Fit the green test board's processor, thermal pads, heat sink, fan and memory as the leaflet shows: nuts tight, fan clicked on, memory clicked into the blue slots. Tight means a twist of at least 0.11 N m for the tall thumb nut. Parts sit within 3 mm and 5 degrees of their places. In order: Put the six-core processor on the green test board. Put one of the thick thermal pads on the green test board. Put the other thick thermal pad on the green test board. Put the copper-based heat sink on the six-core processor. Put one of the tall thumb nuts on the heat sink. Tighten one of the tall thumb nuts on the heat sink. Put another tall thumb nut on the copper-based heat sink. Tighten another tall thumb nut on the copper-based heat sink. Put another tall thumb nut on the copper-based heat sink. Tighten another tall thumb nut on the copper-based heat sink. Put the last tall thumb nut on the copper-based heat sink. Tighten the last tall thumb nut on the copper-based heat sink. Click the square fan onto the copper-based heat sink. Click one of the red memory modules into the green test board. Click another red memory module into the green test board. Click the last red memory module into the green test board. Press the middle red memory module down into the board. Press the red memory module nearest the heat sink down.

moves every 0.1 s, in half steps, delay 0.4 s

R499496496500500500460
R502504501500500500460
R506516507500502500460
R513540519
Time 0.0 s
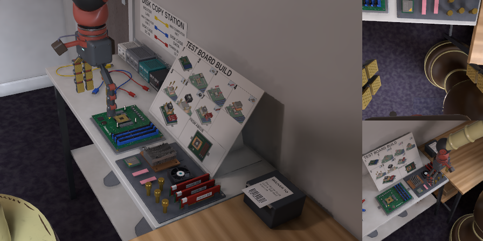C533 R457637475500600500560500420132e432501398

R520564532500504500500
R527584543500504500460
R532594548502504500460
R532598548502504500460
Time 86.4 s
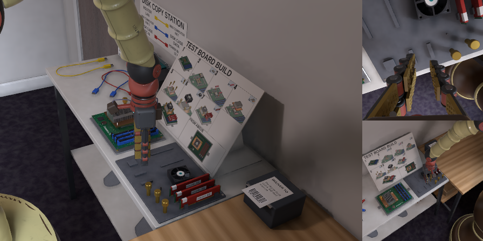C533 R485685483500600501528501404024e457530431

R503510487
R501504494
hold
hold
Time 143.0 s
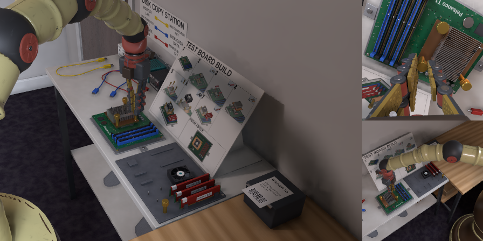C533 R472688555500600501413500549016e448568463

R501494496500550500500
R501494496500596500500
R499494496500624500500
R499494496500630500500
R499494496500630500500
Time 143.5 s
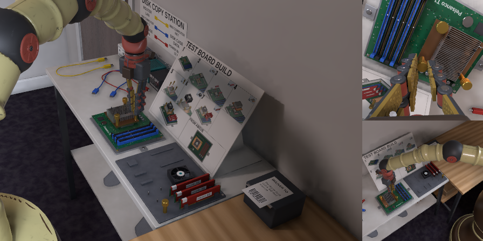C533 R472688555500600501415499553016e448568463

R499494496500630500500
R499494496500630500500
R499494496500630500500
R499494496500628500500
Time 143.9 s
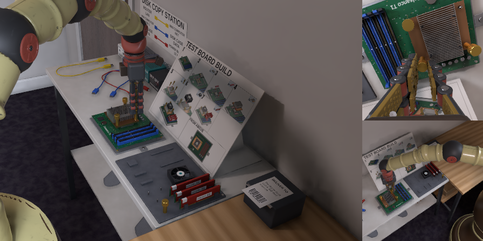C533 R472688555501600501482499598016e447568463

R499494496500628500500
R500494498500630500500
R500494498500630500500
R500494498500630502500
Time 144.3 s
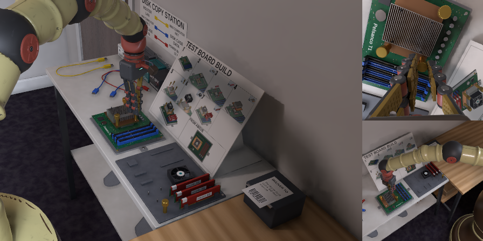C533 R472688555501600500566499575016e447568463

R500494498500630500500
R500494498500630500500
R500494498502630500500
R500494498502630500500
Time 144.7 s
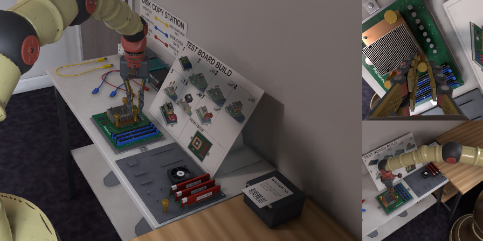C533 R472688555501600499600499496016e447569464

R501494498502630500500
R501494498500630500500
R501494498500630500500
R501494498500630500500
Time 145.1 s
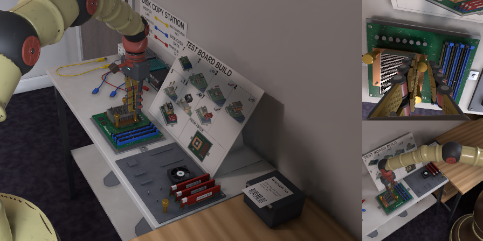C533 R472688554500600499559499419016e448570464

R501494498500630500500
R501494496500630500500
R501496496500622498510
R501496496500580498507
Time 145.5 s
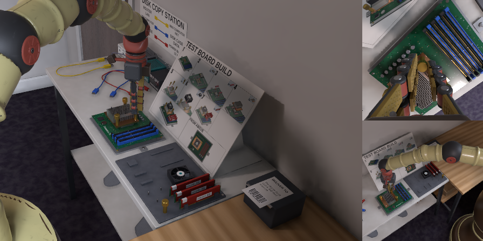C533 R472688555499600500474500404016e448570464

R501496496500534500500
hold
hold
hold
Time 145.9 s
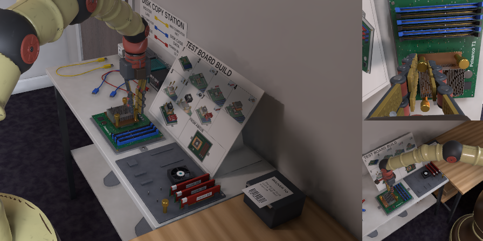C533 R472688555499600501410500457016e448569463

R497496497500490500500
R497494497500450498500
R500494498500404498500
R500496498500376498500
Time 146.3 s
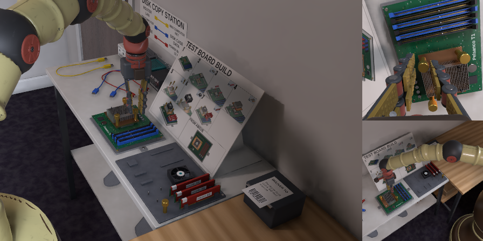C533 R472688554499600501407500463023e448568463

R499496496500370500500
R499496496502370500500
R499496496502372500500
R499496496500372500500
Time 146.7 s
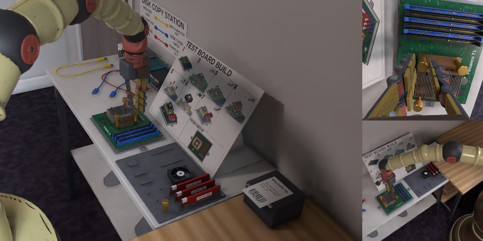C533 R472688555500600500431500427023e448569463

R499496496500370500500
R500496498500370500500
R501496496500370500500
R499494496500370500500
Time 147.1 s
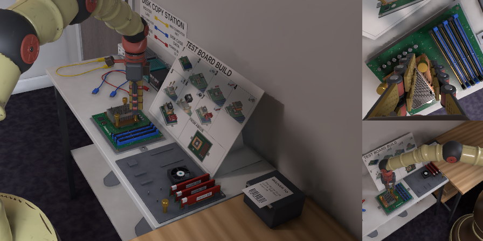C533 R472688555500600501514501401023e448569463

R499494496500370500500
R499496496502370500500
R500496498502370500500
R499496496500370500500
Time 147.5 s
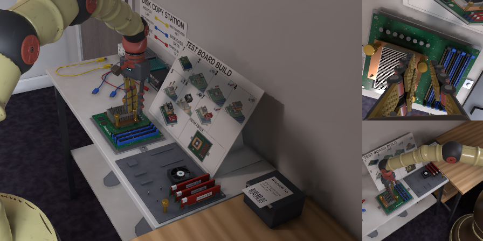C533 R472688555500600500586500449023e448569464

R499496496500370500500
R499496496500370500500
R501496498502372500500
R500494498502372500500
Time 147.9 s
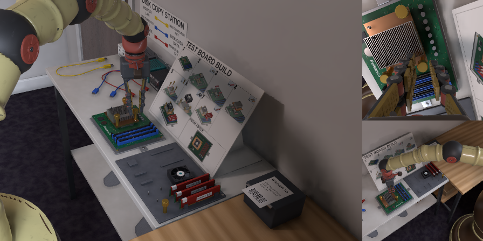C533 R472688555500600501593500536023e448569463

R499496496500370500477
R499496496500370500500
R499496496500378500500
R499496496502420500500
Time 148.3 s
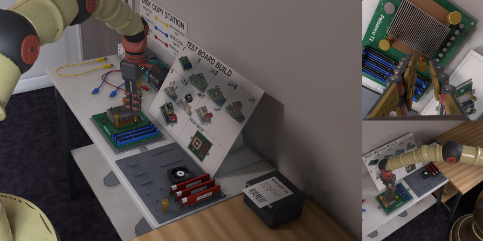C533 R472688555500600500531500595023e448569464

R499494496502466500500
hold
hold
hold
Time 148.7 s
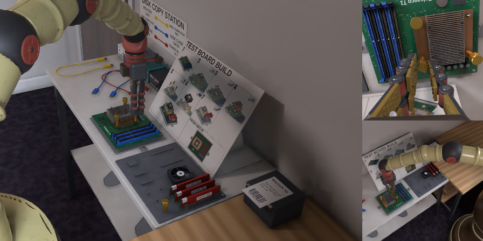C533 R472688555500600500448500585017e448569464

hold
R499494496500550500500
R499494496500600500500
R499494496500628500500
R499494496500628500500
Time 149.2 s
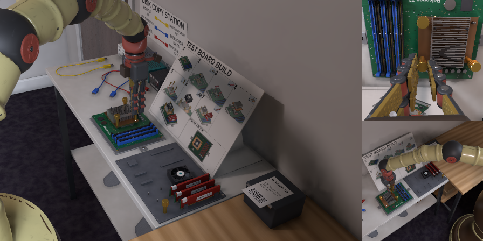C533 R472688555500600501443500582015e448569463

R499494496500628500500
R499494496500628502500
R500494498500630502500
R500492498500630502500
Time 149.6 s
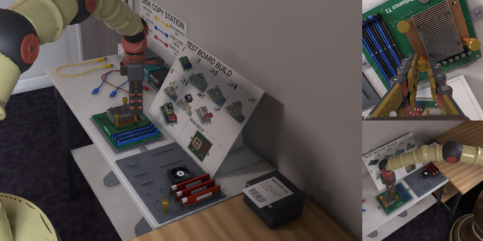C533 R472688555501600501493499600015e448569463

R500492498500628500500
R500492498500628500500
R500492498500630502500
R500492498500630502500
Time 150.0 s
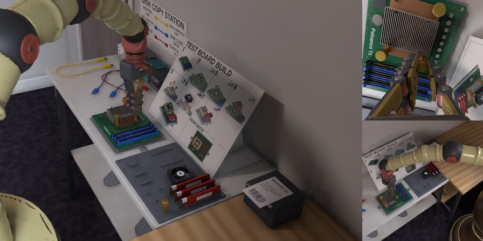C533 R472688555500600501573499568015e448569463

R500492498502628500500
R500492498502628500500
R500492498502628500500
R500492500500630500500
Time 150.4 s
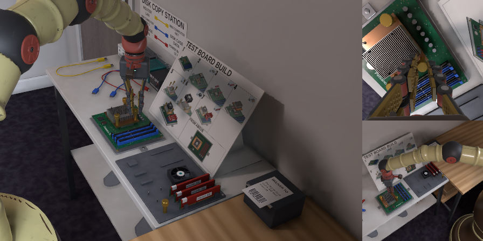C533 R472688554500600500599500486015e448569464

R500492498500630500500
R500492498502630500500
R501492498502628500500
R501492498502628500500
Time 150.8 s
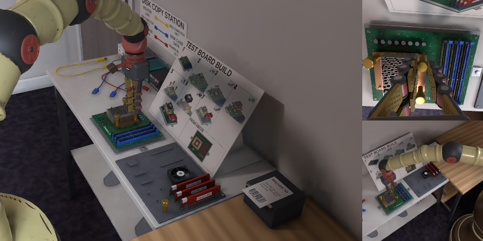C533 R472689554500600500552500414015e448569464

R501492498502628500500
R501492498500628498500
R501492498500630498500
R501492498500622498510
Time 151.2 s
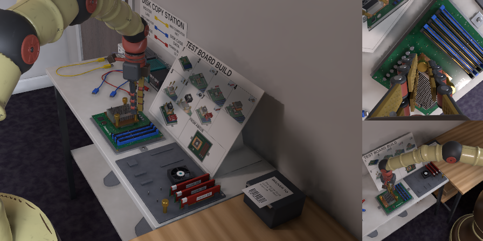C533 R472689555500600500466500406015e448569464

R501492496502580500507
hold
hold
R501492496500500498500
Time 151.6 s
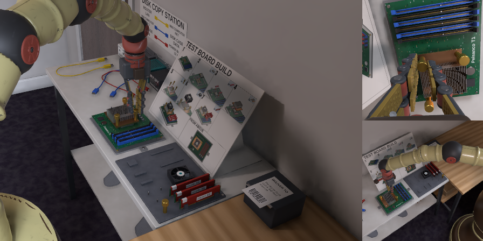C533 R472689555500600500405500467015e448569464

hold
R497500497500492500500
R497498497500450500500
R499496496500402500500
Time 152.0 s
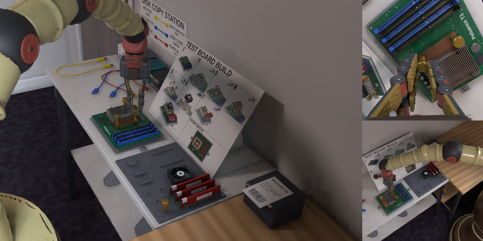C533 R472688555500600501400500502018e448568463

R499496496500376500500
R499496496500370500500
R499496496500370500500
R499496496500370500500
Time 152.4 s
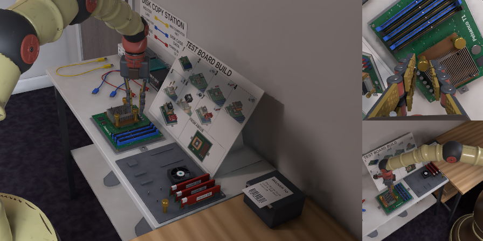C533 R472688555500600501400500491022e448569463

R499496496500370500500
R499496496500370500500
R499494496500370500500
R499494496500370500500
